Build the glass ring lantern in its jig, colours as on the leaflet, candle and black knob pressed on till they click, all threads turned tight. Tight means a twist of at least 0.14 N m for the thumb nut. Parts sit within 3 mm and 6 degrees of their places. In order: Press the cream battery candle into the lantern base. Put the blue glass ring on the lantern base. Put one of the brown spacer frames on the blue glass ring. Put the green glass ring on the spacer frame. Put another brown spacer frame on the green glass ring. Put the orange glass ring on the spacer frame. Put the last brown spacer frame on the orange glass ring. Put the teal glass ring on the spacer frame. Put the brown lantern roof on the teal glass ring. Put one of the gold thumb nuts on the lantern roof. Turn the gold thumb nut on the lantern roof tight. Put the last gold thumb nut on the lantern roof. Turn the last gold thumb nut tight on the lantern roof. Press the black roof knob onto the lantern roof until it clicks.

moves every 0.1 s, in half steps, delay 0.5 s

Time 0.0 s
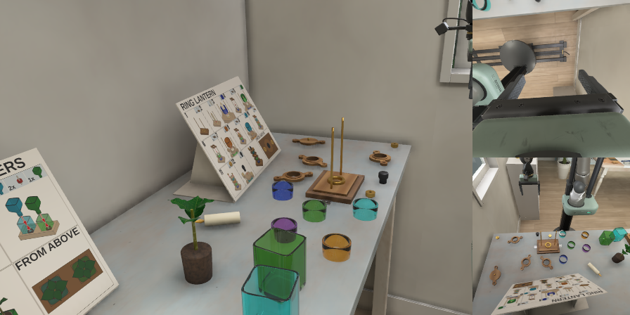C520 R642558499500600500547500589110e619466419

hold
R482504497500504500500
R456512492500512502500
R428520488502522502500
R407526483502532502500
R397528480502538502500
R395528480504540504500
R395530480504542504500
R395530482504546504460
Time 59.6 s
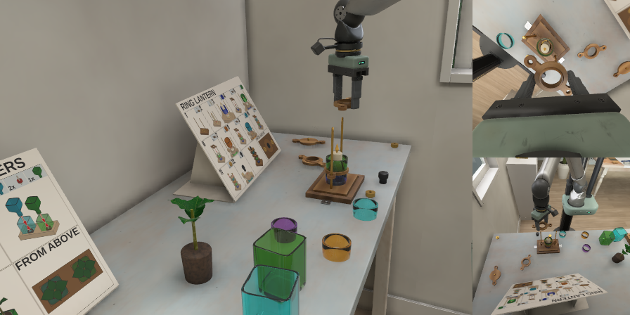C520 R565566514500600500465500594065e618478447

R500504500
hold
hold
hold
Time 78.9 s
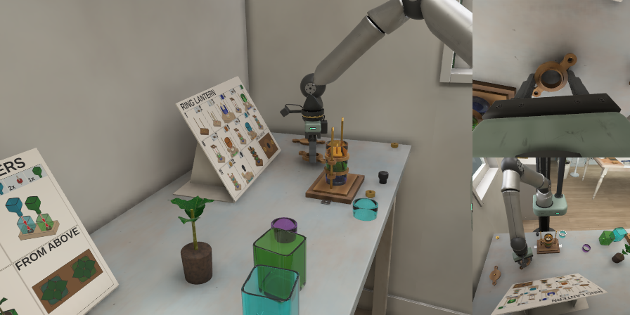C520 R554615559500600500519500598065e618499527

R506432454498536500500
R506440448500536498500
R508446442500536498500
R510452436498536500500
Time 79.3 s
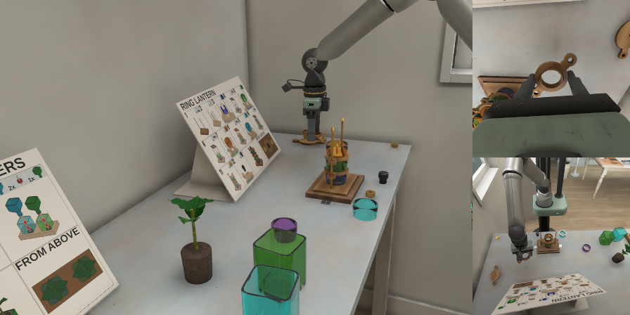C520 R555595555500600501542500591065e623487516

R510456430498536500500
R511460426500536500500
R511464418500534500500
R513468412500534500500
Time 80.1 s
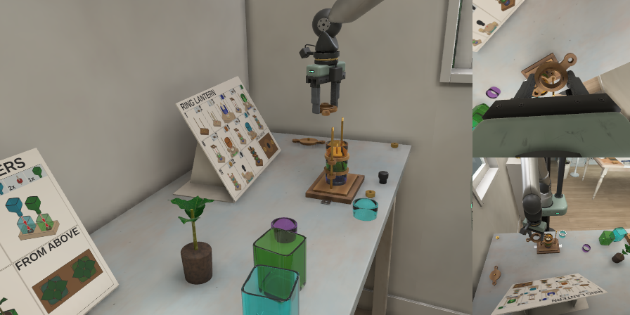C520 R559571529500600501584500554065e632470490

R500526498498504500500
R500510500
R500504500
hold
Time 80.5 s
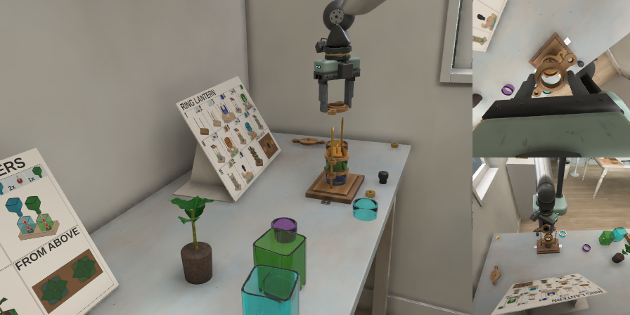C520 R561568511500600500594500535065e635467481

hold
hold
R500510500
R500520500500498500500
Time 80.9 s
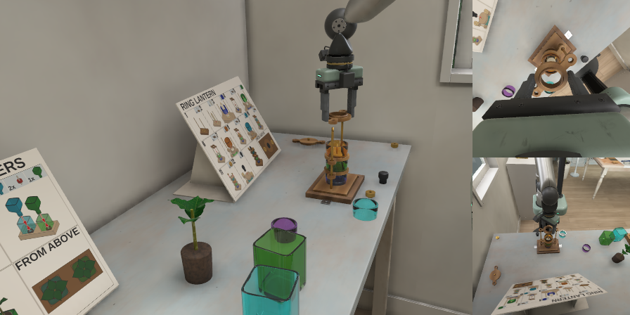C520 R561573510500600500595500532065e634467482

R498528500
R500534500
R500546502
R500554500
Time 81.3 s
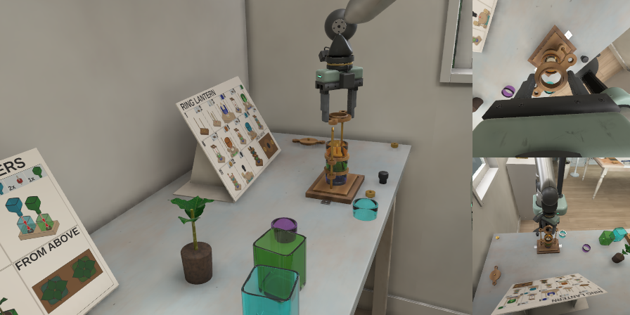C520 R562574510500600500595500532065e633467483

R500544500
R500528500
R500518500
R500514500
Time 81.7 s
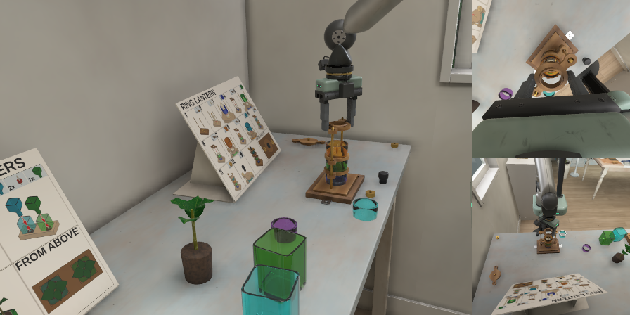C520 R561582510500600500594500533065e630469486

R500508500
hold
hold
R500502500500500500513
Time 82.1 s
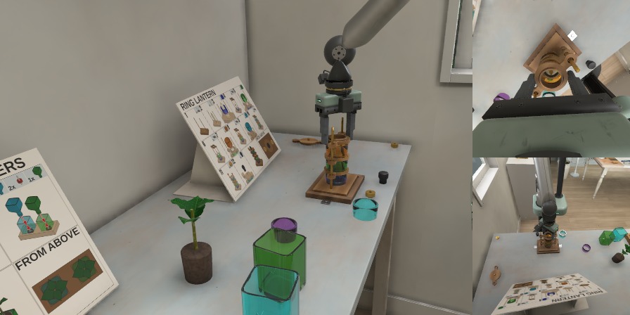C520 R561589510500600500594500533065e626471489

hold
R500500500
hold
hold
hold
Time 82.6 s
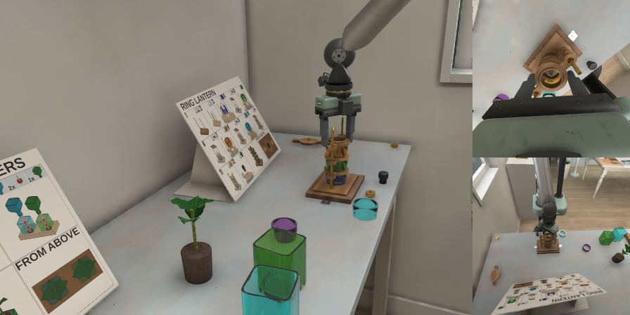C520 R561590510500600500594500533070e626471489

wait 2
R500474500
R500446498
R502422494500502500500
R502414488500504500500
R507424468
R510452448500502500500
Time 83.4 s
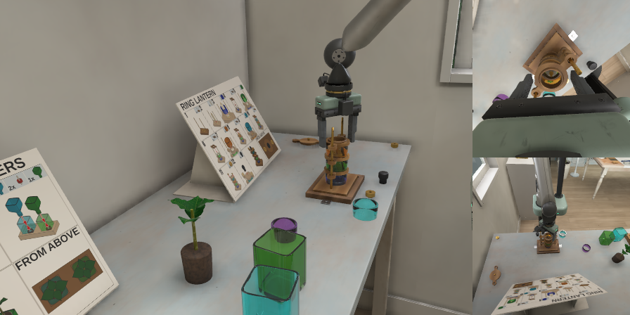C520 R561589510500600500594500533078e627471489

R510498434500504500500
R513540426500504500500
R514566428500504500500
R514576432500504500500
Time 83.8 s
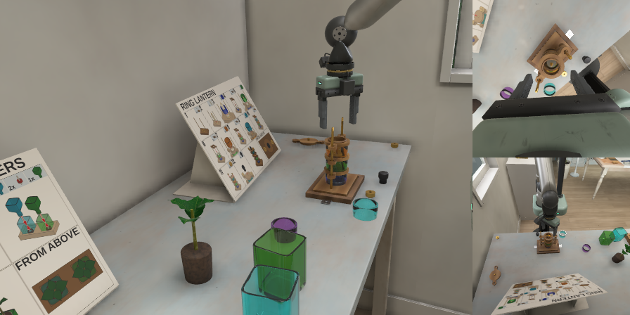C520 R562572508500600500595500532078e635466479

R512578436500504500500e469510519
R510578438500504500500e461514521
R510578440498504500500
R510578440
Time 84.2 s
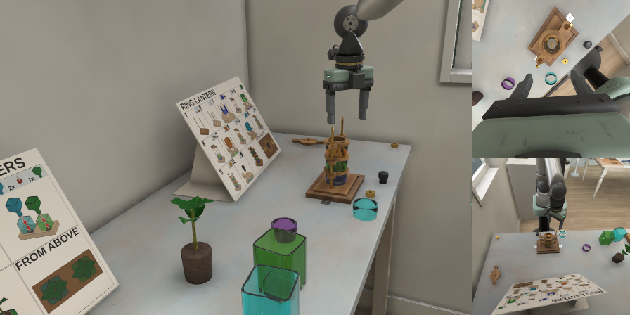C520 R565574493500600501596500529078e637465474

R510572452500502500500
R507562466500502500500
R503548482
R502536494
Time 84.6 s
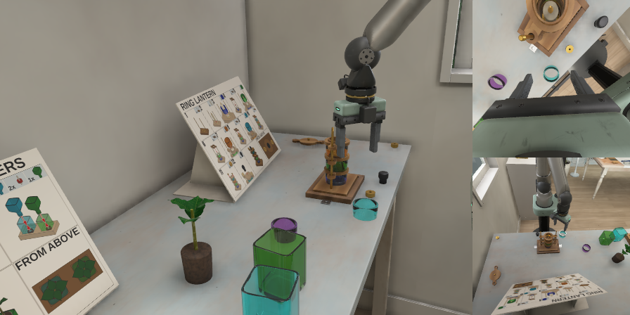C520 R567592479500600501597500526078e628468478

R502522500
R500510500
hold
hold
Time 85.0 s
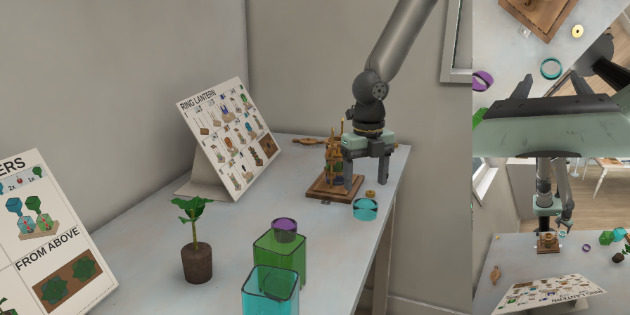C520 R569607470500600500597500525078e616473479

R500500500
hold
hold
R500520500
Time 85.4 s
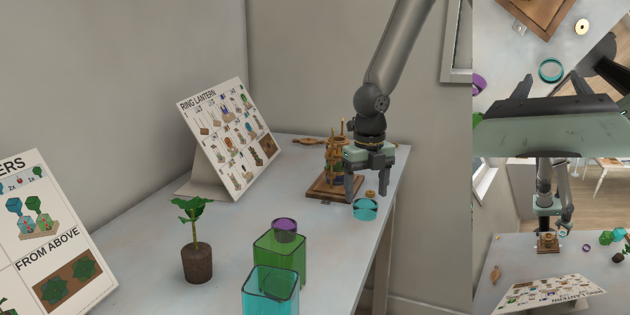C520 R569611470500600500597500525078e614474479

R498538500
R498536500
R500522500
R500512500
hold
R500502500
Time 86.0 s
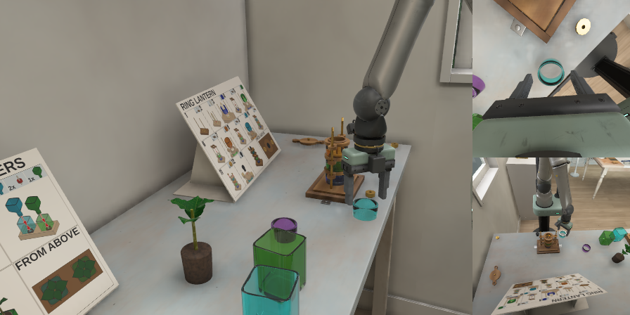C520 R569614470500600500597500525078e612475479

R500500500500500500476
hold
hold
hold
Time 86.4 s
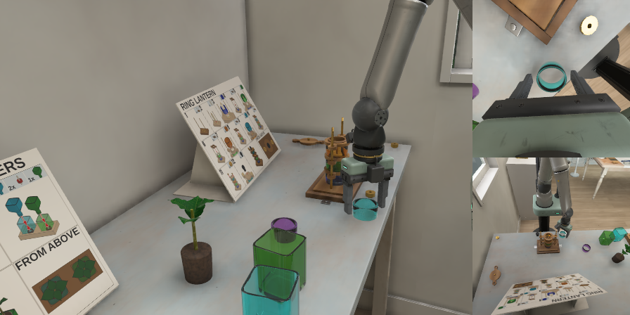C520 R569619470500600500597500525078e607478479

hold
R500500500500500500496
hold
hold
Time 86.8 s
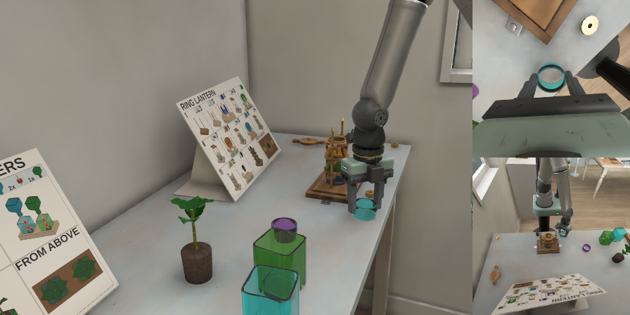C520 R569619470500600500597500525057e607478479

R502478500
R502454500
R500428500
R498408500
R500398506
R498398514500502500500
R493404534
R490412554500502498500
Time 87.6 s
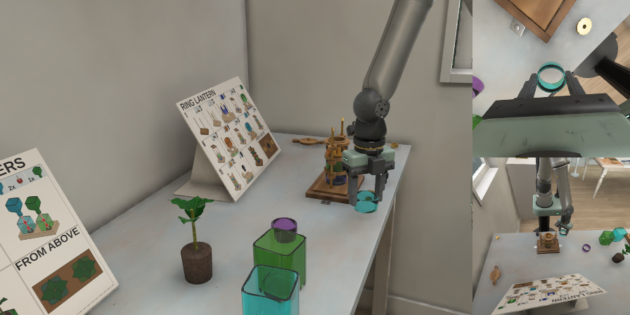C520 R569609470500600500597500525057e615473478

R486420570500504498500
R485426576500504500500
R485430580500504500500
R485436584500504500500
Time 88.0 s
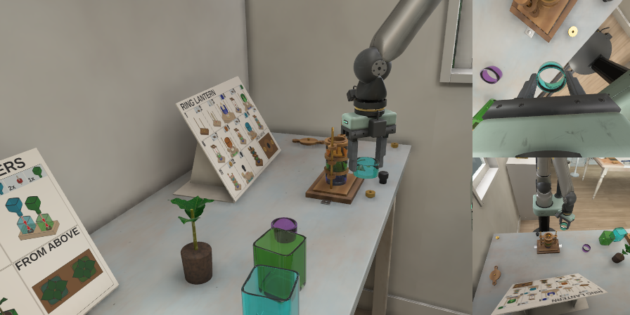C520 R569590472499600500597501524057e630467474

R483454589500504500500
R483478589500504500500
R486524572e472512549
R492564548502502500500e468516553
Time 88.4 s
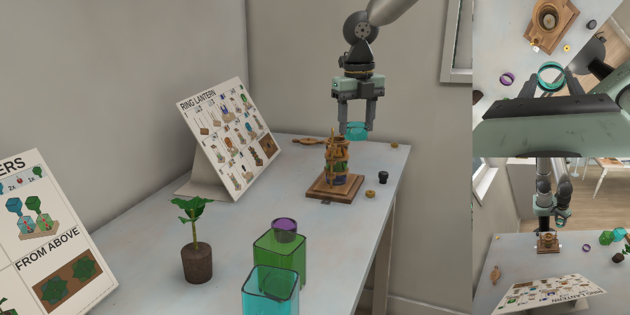C520 R565570489500600500598500521057e640464471

R497568524502502500500
R498550506
R500528498
R500512500
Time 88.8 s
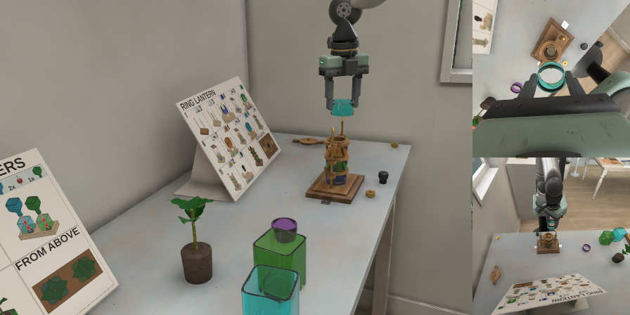C520 R562566507500600499598500519057e637466478

R500504500
hold
hold
hold
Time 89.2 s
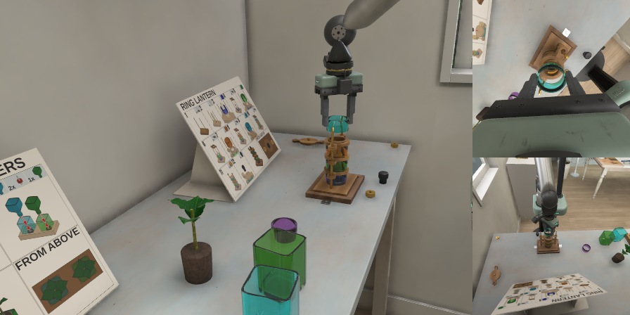C520 R561578510500600500598500518057e632468484

hold
hold
R500500498
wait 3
R500512500
R502522500500502500500
R502522500
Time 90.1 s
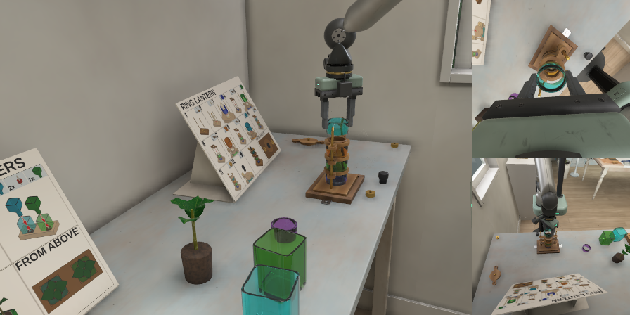C520 R561578510500600500598500518057e631468485

R500516498
R500514500
R500512502
hold
hold
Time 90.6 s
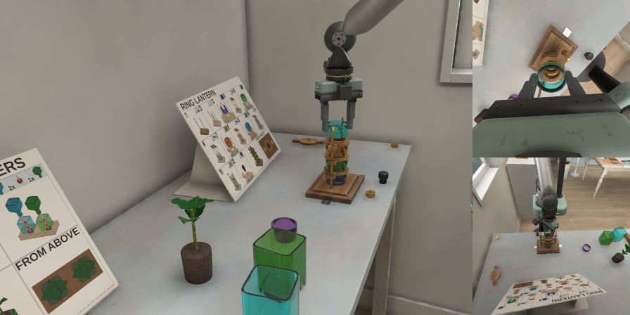C520 R561581510500600500599500517057e630469486

R500502500500500500513
hold
R500500500
hold
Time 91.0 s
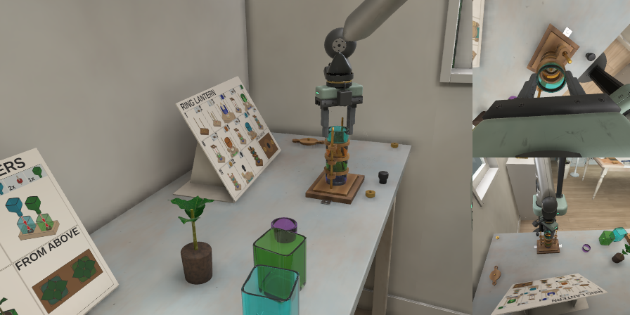C520 R561584510500600500599500517057e629470487

hold
hold
hold
hold
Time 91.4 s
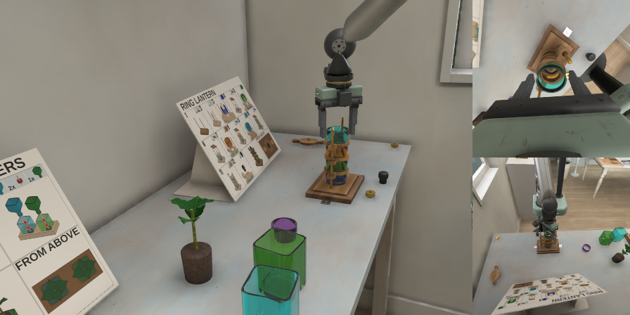C520 R561584510500600500599500517070e629470487

R500472500
R500446504
R499438528500498500500
R498448556
R499476582500496500500
R501504598500494500516
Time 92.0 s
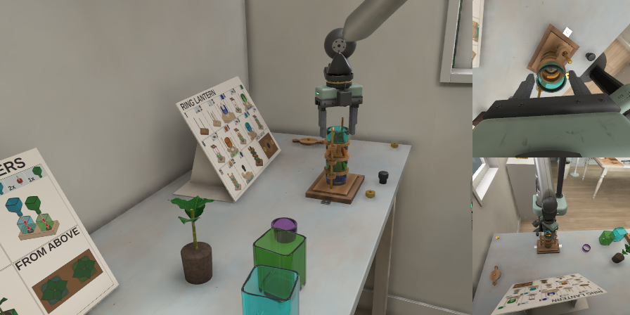C520 R561582510500600500599500517070e630469486

R498524606500494500500
R498532602500494500500
R499536600500494500500e480536569
R498540602500494500500e482540571
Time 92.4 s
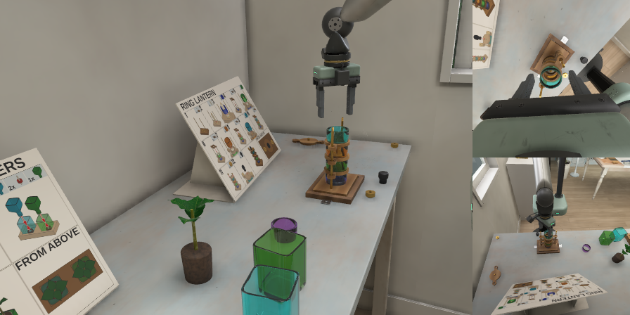C520 R561571519500600500598500518070e633468485

R499542600502494500500e482544567
R499542596502494500500
R499544598502494502500
R499546598502494502500
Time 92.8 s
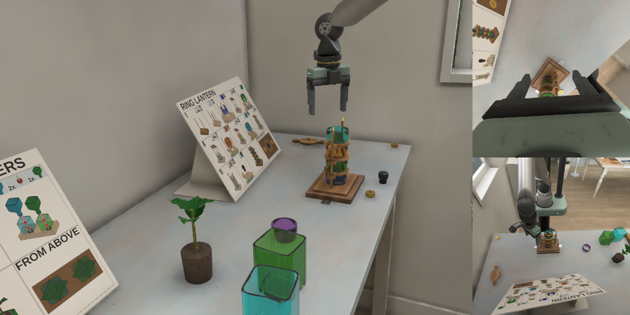C520 R561577544500600500597500524086e627476501

R499546596500494500500
R497544596500494500500
R497546598502494500500
R499548598502494500500
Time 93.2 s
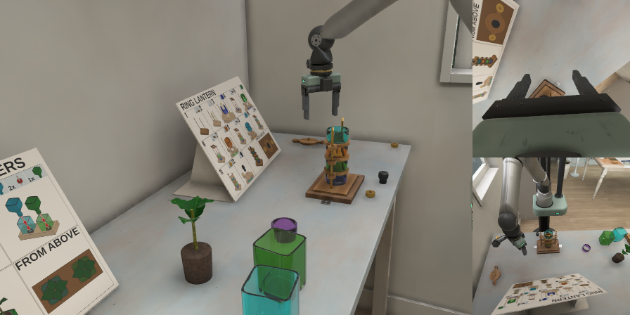C520 R560587566500600500596500528086e623486516

R499550596
R499548590502496502500
R498544572502496502500
R498540552
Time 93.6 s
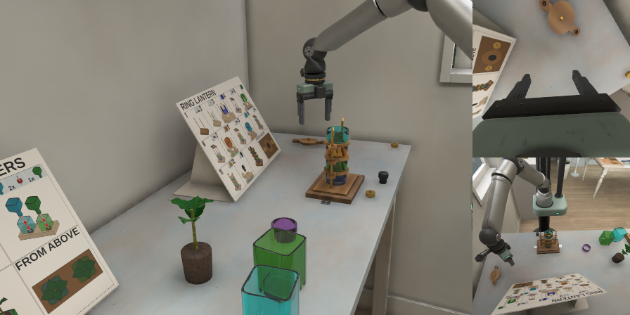C520 R560597587500600500595500533086e619502529

R499538526500498500500
R500534508
R498522500
R498510500
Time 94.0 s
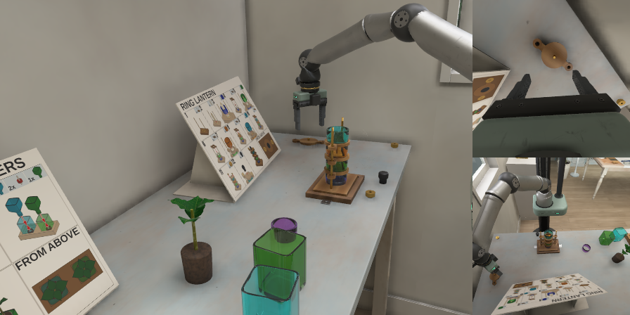C520 R560607606500600500593500536086e615521540

hold
hold
R500500500
hold
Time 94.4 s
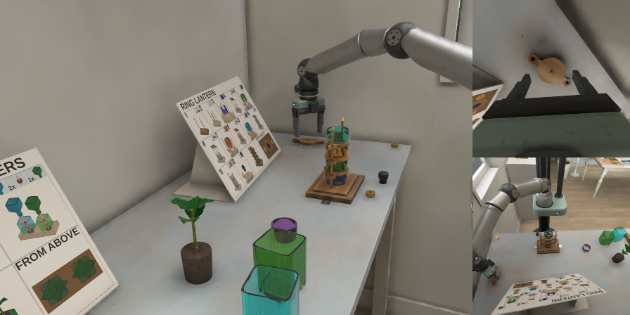C520 R560614610500600499593500536086e613529542

hold
R500518500
R502534498500502500500
R502532498
R500520500
R500512500
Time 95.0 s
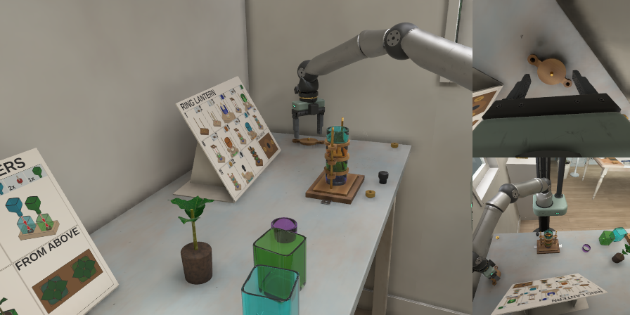C520 R560615610500600500593500536086e613529542

R500506500
hold
R500500500500500500473
hold
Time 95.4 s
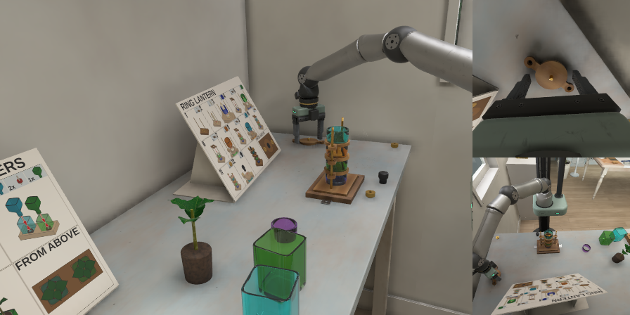C520 R560621610500600500593500536086e613532543

R500500500
hold
hold
R500500500500500500493
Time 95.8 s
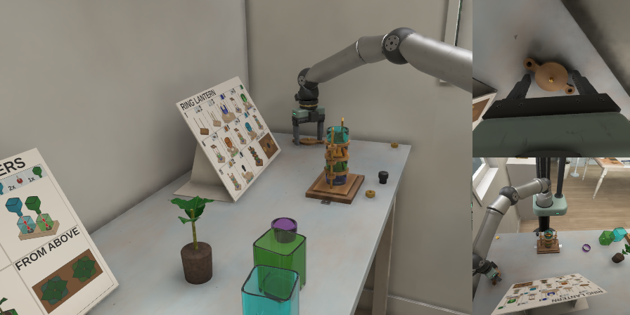C520 R560621610500600500593500536068e612532543

R500500500500500500504
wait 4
R500480500500498500500
R500456494500496500500
R501434476500488500500e518442489
R500424456500478500500
R500424438500470500500
R501432424500466500500
